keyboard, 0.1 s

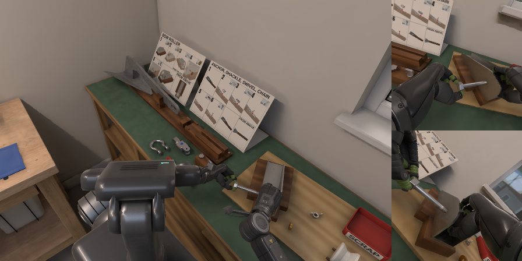R 288 852 543, 42 80 43, 31 -57 76, 29, tips 16 16 124, 17 74 126, 6 45 63, -10 43 56, -22 42 51. L 160 855 597, 71 65 -29, -37 -1 -93, 9, tips 15 -31 124, 15 -65 126, 7 -45 63, -10 -43 56, -22 -42 51. Base. Camera 941, 1 69 73, 100 -1 0

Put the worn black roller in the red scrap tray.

R> s1 x15 L> x9
